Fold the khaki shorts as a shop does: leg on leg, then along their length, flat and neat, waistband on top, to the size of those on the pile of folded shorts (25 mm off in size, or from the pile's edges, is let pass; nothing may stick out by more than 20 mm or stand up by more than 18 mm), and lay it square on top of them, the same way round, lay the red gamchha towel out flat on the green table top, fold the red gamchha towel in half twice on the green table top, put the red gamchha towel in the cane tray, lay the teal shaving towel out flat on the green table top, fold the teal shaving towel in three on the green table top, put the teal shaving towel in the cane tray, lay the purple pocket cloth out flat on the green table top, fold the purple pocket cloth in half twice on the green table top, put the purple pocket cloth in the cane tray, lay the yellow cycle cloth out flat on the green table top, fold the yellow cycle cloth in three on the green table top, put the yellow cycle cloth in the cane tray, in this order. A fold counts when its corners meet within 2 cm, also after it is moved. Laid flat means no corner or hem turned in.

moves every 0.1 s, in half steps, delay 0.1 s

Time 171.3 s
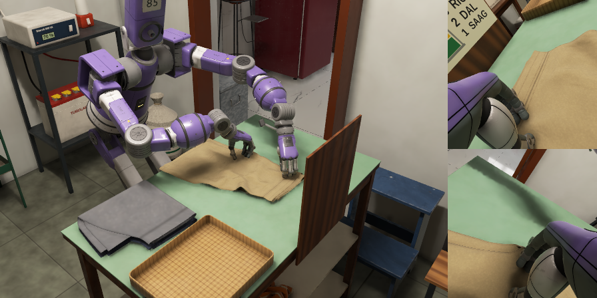C533 R510736607500600500583500556031t514523624i521569625m504569625r487570622e423692564 L550736578500600499485501599017t516467623i521436624m504434624r487435622e516670666

Lt500502500r500503500 B504510500
Lt499504501i500499500m500500501r500503500 B504510500
Li500499500m500500501 B504509500
Rt501502500m500501501 B504509500
Lt500502501 B503508500
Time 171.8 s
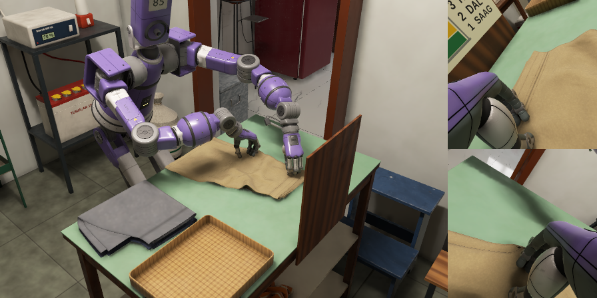C533 R515736610500600500583500556030t515524624i521569625m503569625r487570622e428692566 L555736580500600500485500599019t515469623i521437625m504435624r487439622e521670668

Rm501501501 Lt500502501i500499501 B503507500
Rt501503500i500502501 B503506500
Lr500501500 B502505500
Lm500500501r500502500 B502504500
B501503500
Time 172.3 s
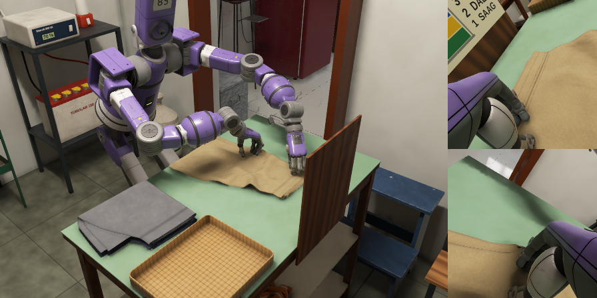C533 R518736611500600500583500556030t515525625i521569626m504569626r487570622e431692568 L558736582500600499485501599020t515471624i521436625m504435625r487439622e524670670

B501502500
Lm500501500 B501502500
Ri500502500 B502505500
Rm500502500 B505512500
Rt500501500 B508520500
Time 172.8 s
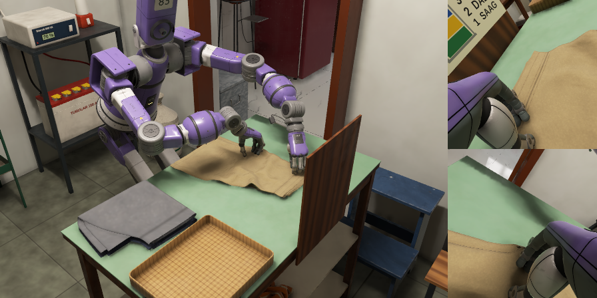C533 R520736612500600500583500556030t515525625i521570626m504569626r487570622e433692569 L560736583501600500485500599020t515471624i521436625m504436625r487441622e526670671

Ri500501500m499501500 B511527500
Rm499501500 B513531500
Rt500501499 B514532500
Ri500501500 B513530500
B511525500
